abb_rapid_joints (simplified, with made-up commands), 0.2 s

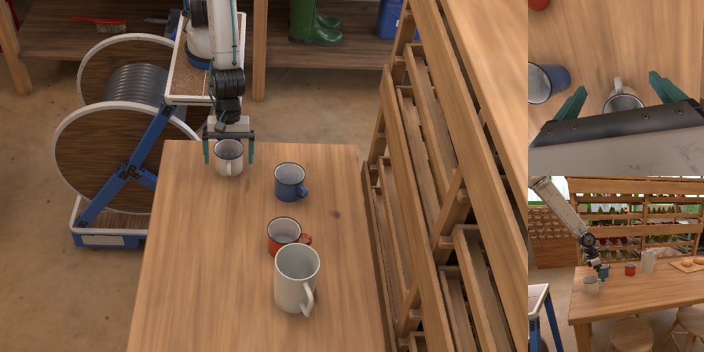R joints 80 21 125 -8 17 15, 320 -557 861, 1 -30 -96, -100 -3 0, 110. Camera 394 -1707 2012, 2 69 -73, 100 1 3
MoveAbsJ [79.8,21.0,124.9,-7.9,17.2,15.4], v10, fine, tool0;
g_MoveTo 110.0;

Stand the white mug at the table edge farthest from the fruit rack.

MoveAbsJ [79.9,23.3,124.9,-9.0,14.9,16.4], v150, fine, tool0;
